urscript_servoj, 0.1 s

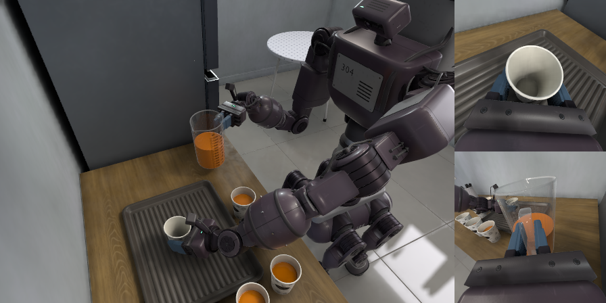R joints 12 3 0 123 -143 48 -24, 589 -147 176, 86 50 -6, 50 -87 0, 17. L joints 86 35 -122 50 -109 -29 41, 839 148 55, 66 -67 -35, -71 -70 0, 62. Torso joints 256. Camera 916 635 777, -32 -69 -65, -91 41 0
servoj([0.2162, 0.0596, -0.0036, 2.1543, -2.4976, 0.8411, -0.4240]) # right
rq_move(209) # right
servoj([1.4959, 0.6103, -2.1278, 0.8793, -1.9026, -0.5002, 0.7237]) # left
rq_move(86) # left
set_torso([0.256])

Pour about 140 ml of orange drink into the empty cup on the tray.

servoj([0.3061, 0.1189, -0.0488, 2.0705, -2.3815, 0.8589, -0.4597]) # right
rq_move(255) # right
servoj([1.4941, 0.6107, -2.1271, 0.8799, -1.9021, -0.5008, 0.7224]) # left
rq_move(88) # left
